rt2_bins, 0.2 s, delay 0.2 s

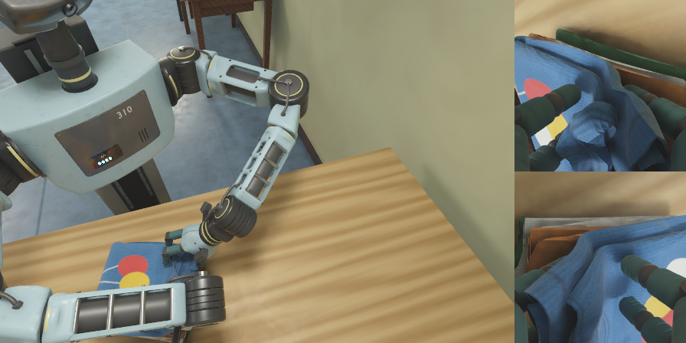R 432 -146 891, -41 -31 -86, -62 -59 51, 30, tips 19 -24 131, 19 23 131, -19 23 131, -19 -24 131. L 345 -50 891, -41 -54 -74, 54 51 -67, 27, tips 18 22 131, 19 -22 131, -19 -22 131, -19 22 131. Base. Camera 655 -97 1567, -42 43 -80, 71 71 1

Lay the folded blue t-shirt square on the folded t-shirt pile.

0 133 133 128 129 128 128 188 128 128 128 128 128 128 128 128 128 128 128 128 134 133 128 128 128 128 230 128 127 128 128 128 128 128 128 128 128 128 128 128 128 128
